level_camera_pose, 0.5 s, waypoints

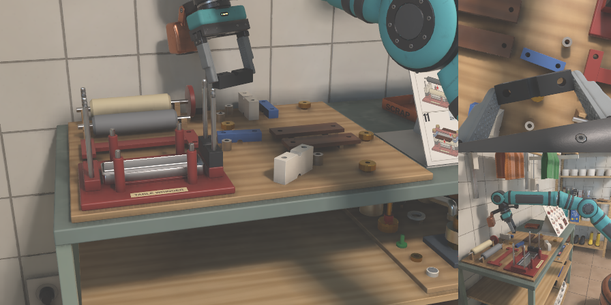R 2 253 1111, 24 93 -28, -76 0 -65, 83. Camera 1149, 0 35 94, 100 1 0
R500563528524593472424500435083

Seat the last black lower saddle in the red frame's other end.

R483558506502593462400500495078
